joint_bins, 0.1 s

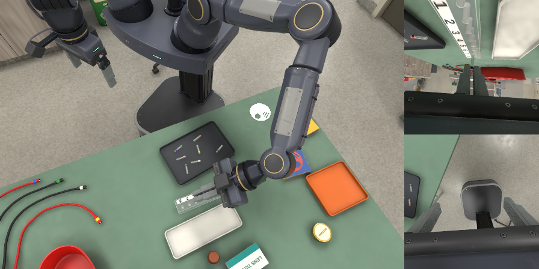R joints -46 44 -7 76 -10 74 44, 437 85 221, 0 0 -100, 0 -100 0, 110. L joints 73 52 45 75 9 52 -102, 528 463 68, 58 -58 -58, 71 71 0, 5. Torso joints 542. Camera 681 561 753, -40 -24 -88, -54 84 1

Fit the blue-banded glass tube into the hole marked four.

128 128 128 128 128 128 128 255 131 125 129 129 129 130 128 6 128
